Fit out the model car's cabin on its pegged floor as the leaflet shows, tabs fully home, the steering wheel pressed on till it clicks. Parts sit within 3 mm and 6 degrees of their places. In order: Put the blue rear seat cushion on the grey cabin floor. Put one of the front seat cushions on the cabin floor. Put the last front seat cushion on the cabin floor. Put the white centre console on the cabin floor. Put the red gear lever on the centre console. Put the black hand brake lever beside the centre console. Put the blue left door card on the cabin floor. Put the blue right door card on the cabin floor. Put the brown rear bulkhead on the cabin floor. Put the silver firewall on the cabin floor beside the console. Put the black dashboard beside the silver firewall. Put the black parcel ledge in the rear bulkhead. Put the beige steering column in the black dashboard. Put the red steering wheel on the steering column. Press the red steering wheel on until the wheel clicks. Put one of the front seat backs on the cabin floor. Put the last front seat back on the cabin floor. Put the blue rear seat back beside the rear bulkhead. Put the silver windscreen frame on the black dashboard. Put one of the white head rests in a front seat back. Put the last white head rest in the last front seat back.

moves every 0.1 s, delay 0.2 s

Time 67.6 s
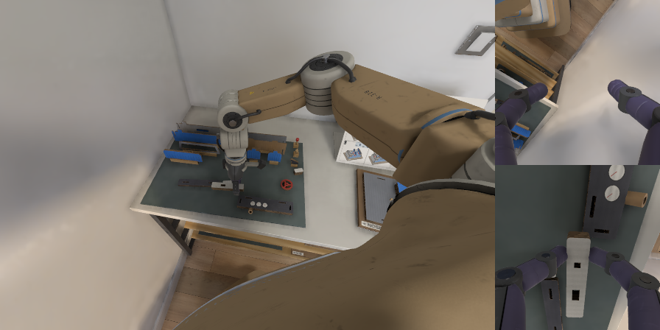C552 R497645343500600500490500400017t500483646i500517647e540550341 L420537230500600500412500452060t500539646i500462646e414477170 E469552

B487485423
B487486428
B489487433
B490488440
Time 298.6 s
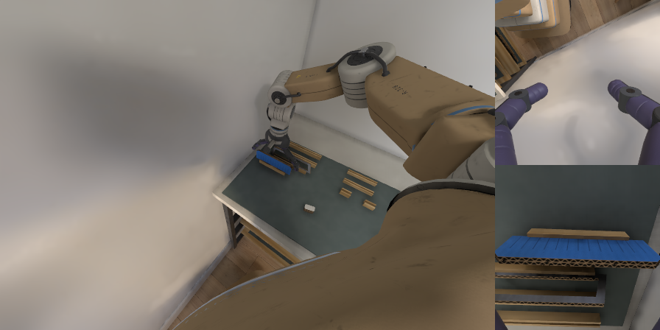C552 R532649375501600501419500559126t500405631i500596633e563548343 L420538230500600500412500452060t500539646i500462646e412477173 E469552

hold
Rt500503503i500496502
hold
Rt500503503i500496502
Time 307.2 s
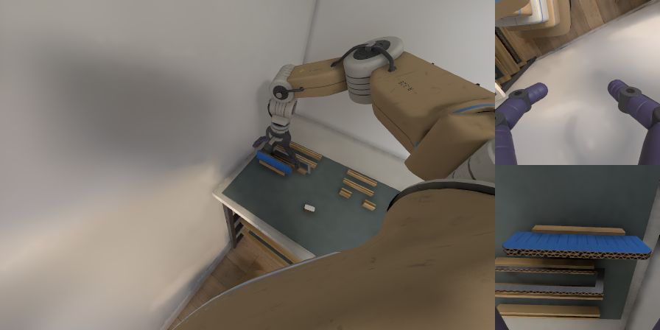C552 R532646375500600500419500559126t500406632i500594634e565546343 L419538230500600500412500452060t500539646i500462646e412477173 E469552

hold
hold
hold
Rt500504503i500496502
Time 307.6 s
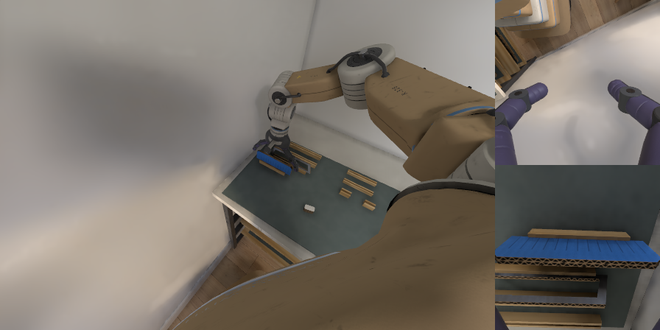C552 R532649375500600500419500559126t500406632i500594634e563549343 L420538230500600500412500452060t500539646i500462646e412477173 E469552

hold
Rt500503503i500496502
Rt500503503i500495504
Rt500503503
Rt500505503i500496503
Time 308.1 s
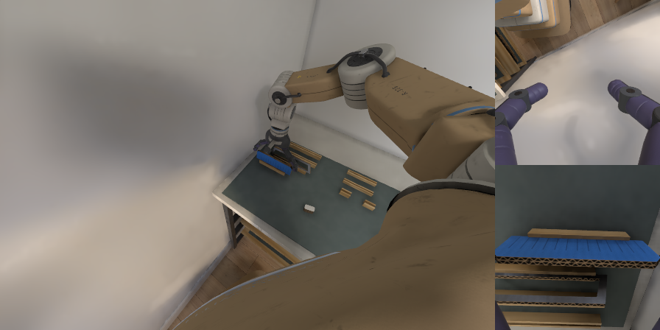C552 R532649375500600500419500559126t500410636i500590636e564549343 L420538230500600500412500452060t500539646i500462646e412477173 E469552

R500499498t500505504i500495504
Rt500505504i500494504
Rt500501500i500497501
Rt500503501i500492503
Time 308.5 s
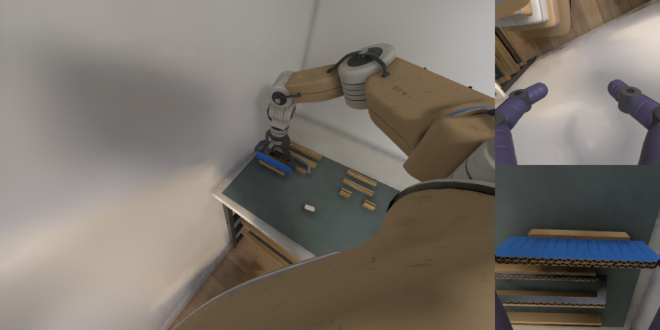C552 R532649375500600500419500559126t500414639i500586639e564549343 L420538230500600500412500452060t500539646i500462646e412477173 E469552

Rt500505502i500490504
R501499499t500506503
Rt500507503
hold
Rt500506503i500490505
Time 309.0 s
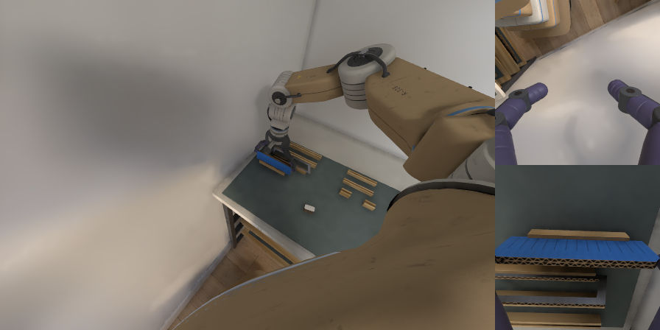C552 R532649375500600500419500559126t500414639i500585640e564549343 L420538230500600500412500452060t500539646i500462646e412477173 E469552

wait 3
R500495499
R500491499
R500489499
R501488499
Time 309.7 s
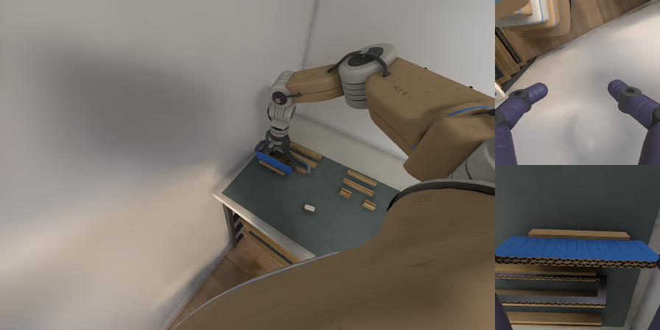C552 R532649375500600500419500559126t500414639i500585640e564549343 L419538230500600500412500452060t500539646i500462646e412477173 E469552

R501481499
R501472499
R500460498e505474502
R500450499
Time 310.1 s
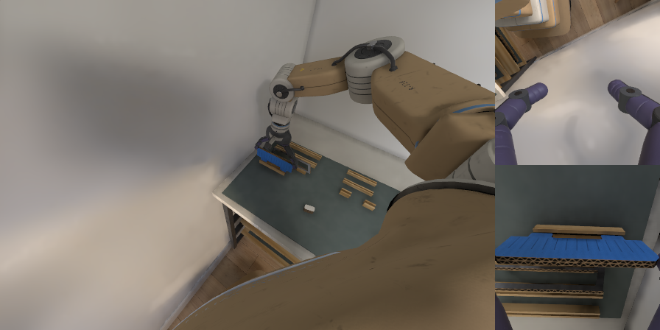C552 R532643375500600500419500559126t500414639i500585640e566545343 L420538230500600500412500452060t500539646i500462646e412477173 E469552

R501453498i500491504
R500461498
R500471499e498480498
R500482499e497484498
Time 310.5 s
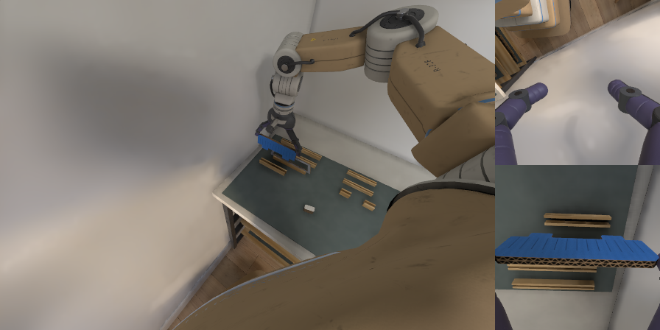C552 R532625375500600501419499559126t500414639i500585640e570534343 L420538230500600500412500452060t500539646i500462646e412477173 E469552

R500490499
hold
hold
hold
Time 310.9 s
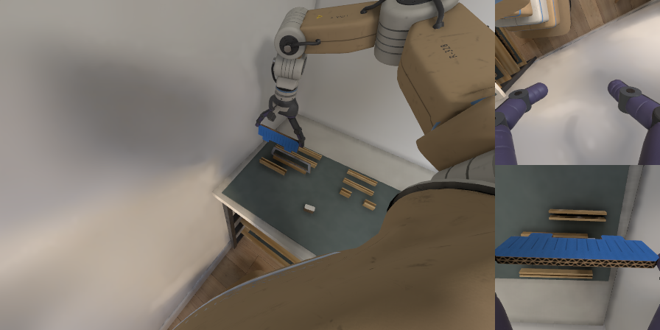C552 R532615375500600500419500559126t500414639i500585640e570527342 L419537230500600500412500452060t500539646i500462646e412477173 E469552

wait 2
R501499498
hold
R501499499
hold
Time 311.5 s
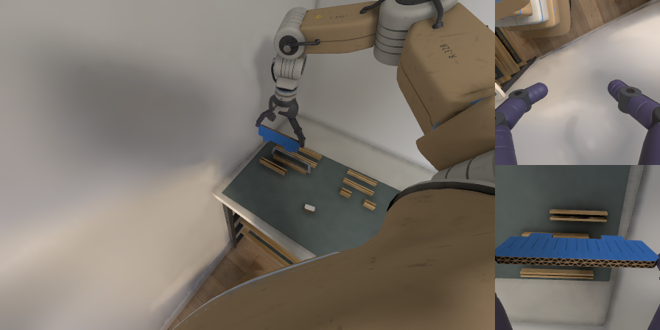C552 R532616375500600500419500559126t500414639i500585640e570527342 L420537230500600500412500452060t500539646i500462646e412477173 E469552

hold
hold
B498498495
Rt500507504i500492504 B493495486
B488491476
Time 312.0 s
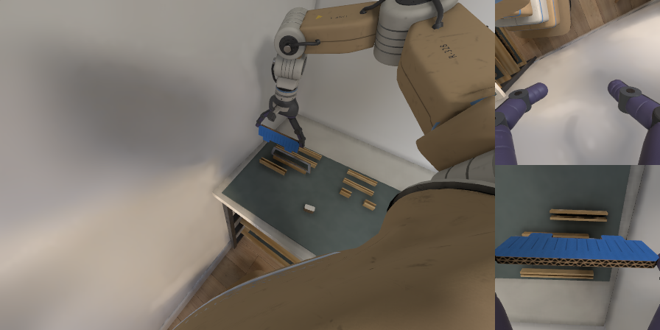C552 R532616375500600500419500559126t500414639i500585640e570527342 L420537230500600500412500452060t500539646i500462646e412477173 E469552

B484488467
B480485457
B476482449
B471479441
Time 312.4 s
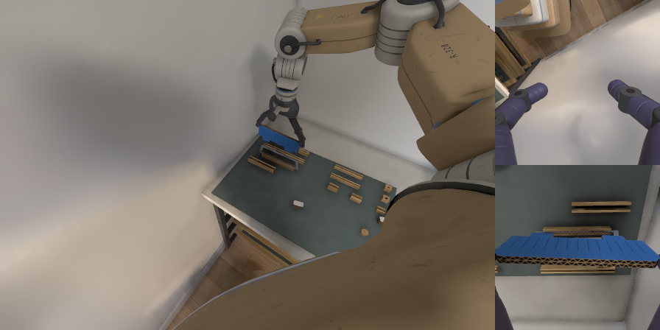C552 R533616375500600500419500559126t500415640i500585640e571527342 L420538230500600500412500452060t500539646i500462646e413477172 E469552

B467477433
B466476430
B464474426
B462473422
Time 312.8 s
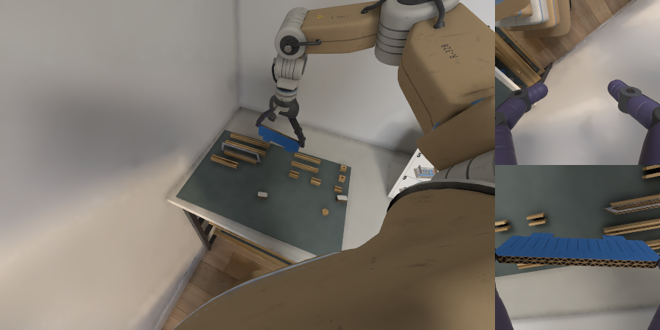C552 R533616375500600500419500559126t500415640i500585640e571527342 L420537229500600500412500452060t500539646i500462646e413477172 E469552

B461473421
B461473420
B460472420
B462473422
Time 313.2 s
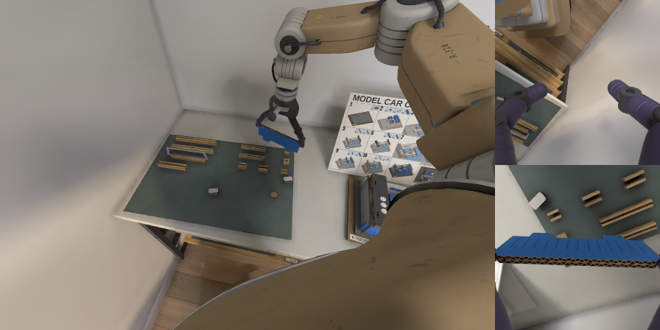C552 R532616375500600500419500559126t500415640i500585640e570527342 L420537230500600500412500452060t500539646i500462646e412477172 E469552

B464475426
B466476431
B469478438
Rt500505502i500490504 B473480444
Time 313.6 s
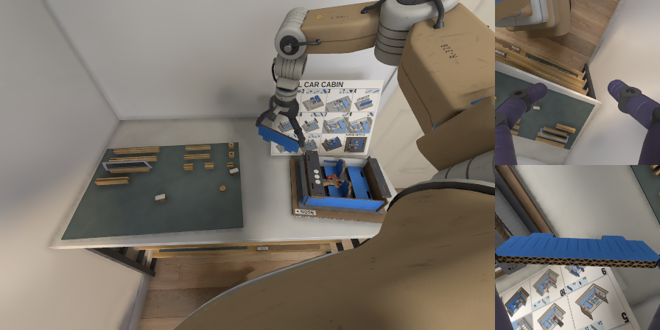C552 R532616375500600500419500559126t500415640i500585640e570527342 L419537230500600500412500452060t500539646i500462646e412477172 E469552

B477483452
B481486460
B486489470
B491493480
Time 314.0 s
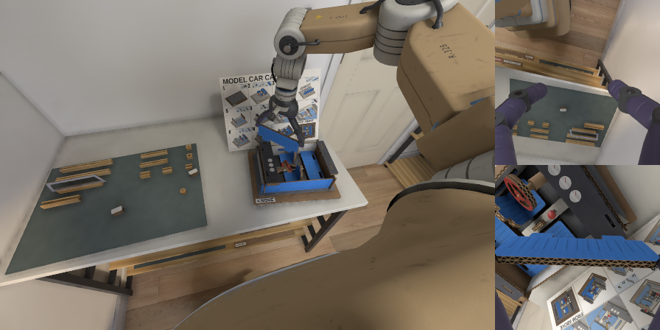C552 R532616375500600500419500559126t500414639i500585640e569527342 L419537230500600500412500452060t500539646i500462646e412477173 E469552

B495496489
hold
hold
hold
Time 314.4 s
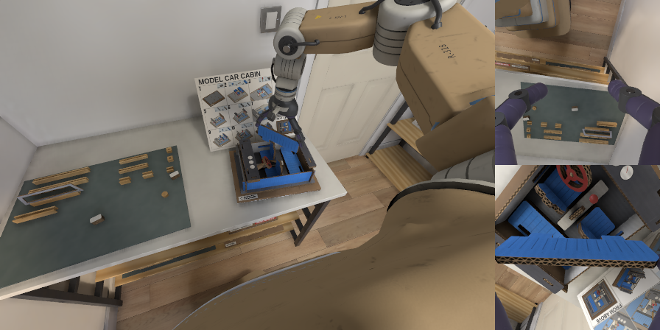C552 R532616375500600500419500559126t500414639i500585640e569527342 L419537230500600500412500452060t500539646i500462646e412477173 E469552

hold
R502498498500501500500
R509498499500508500500
R517498500500516500500
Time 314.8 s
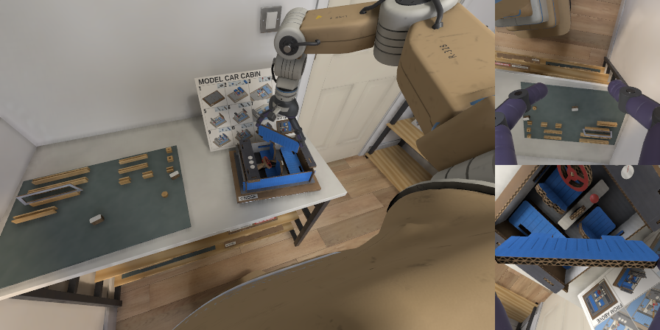C552 R532616375500600500419500559126t500414639i500585640e570527342 L420537230500600500412500452060t500539646i500462646e413477173 E469552

R526498500500525500500
R534497500501533501500e527498495
R538499500501536501500e529497493
R536502500500535500500
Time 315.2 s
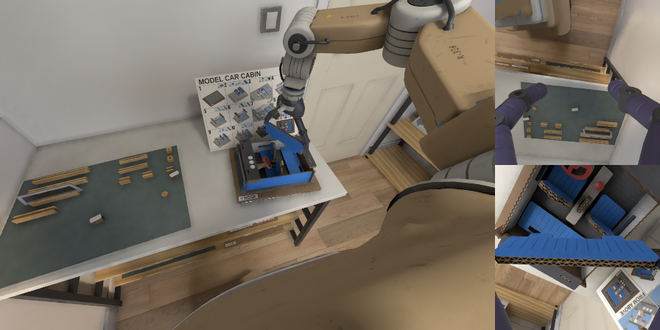C552 R539615376500600500435500576126t500414639i500585640e576528342 L420537230500600500412500452060t500539646i500462646e413477173 E469552

R526512500500525500500
R514522500500514500500
R506526500500506500500
R501526499
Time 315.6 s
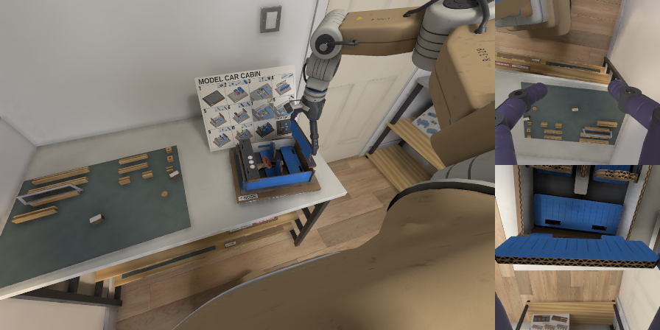C552 R553618376499600500478499598126t500414639i500585640e587529339 L419537230500600500412500452060t500539646i500462646e412477173 E469552

R500525498
R500524498
R500519498
R500513499
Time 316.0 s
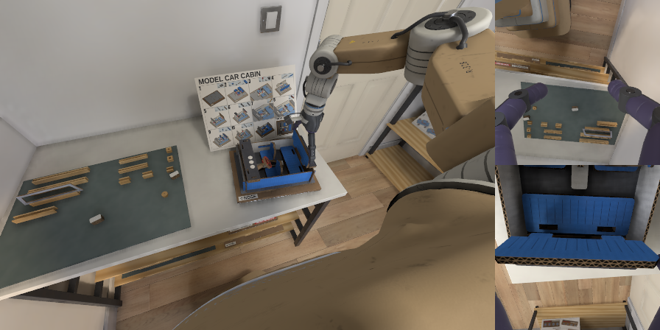C552 R555630376500600500483500599126t500414639i500585640e586536340 L419537230500600500412500452060t500539646i500462646e412477173 E469552

R500505499
hold
hold
hold
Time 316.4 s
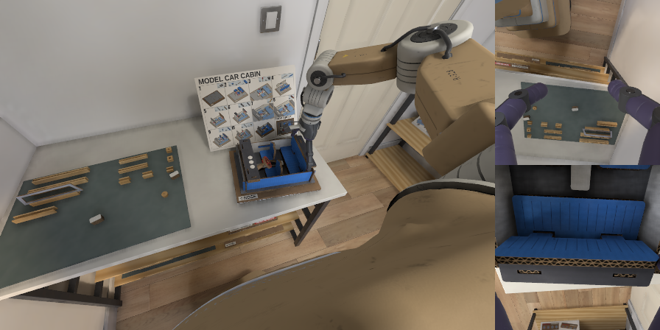C552 R555637376499600500483500599126t500414639i500585640e585539340 L419537230500600500412500452060t500539646i500462646e412477173 E469552

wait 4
R499499499500501500500t500507504i500492504
R499500499
R500502498
R500503498
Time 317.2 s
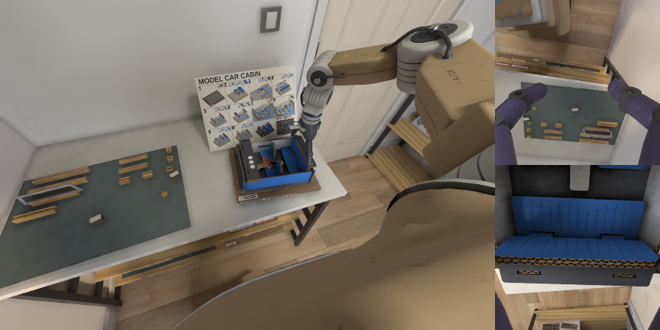C552 R555637376499600500484500599126t500414639i500585640e585539340 L419537230500600500412500452060t500539646i500462646e412477173 E469552

R500503499
R500502499
hold
hold
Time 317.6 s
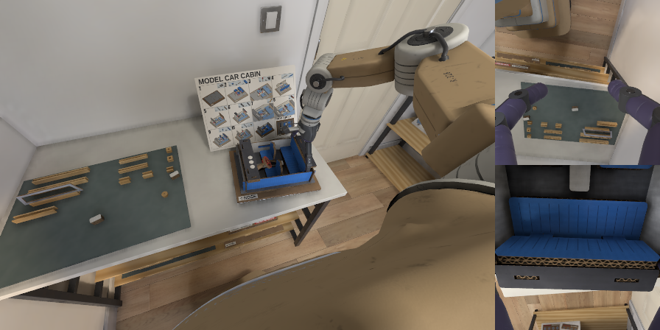C552 R555639376499600500484500599126t500415640i500585640e585540340 L419537230500600500412500452060t500539646i500462646e412477173 E469552

hold
Rt500503501i500495502
Rt500499500i500500501
Rt500498498i500502498
R500499499t500496497i500504497
Rt500492493i500508494
Ri500507495
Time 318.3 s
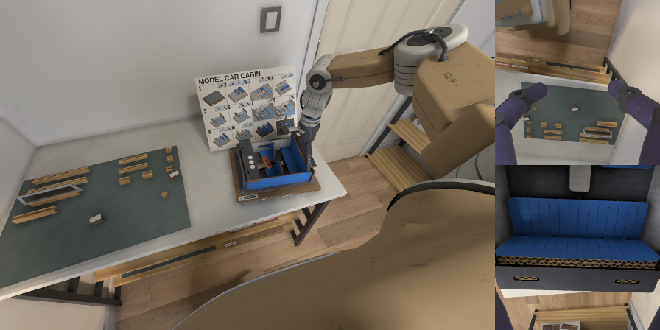C552 R555639376499600500484500599126t500413639i500587639e585541340 L419537230500600500412500452060t500539646i500462646e412477173 E469552

Ri500504497
Rt500499499
R500493498
R500485498
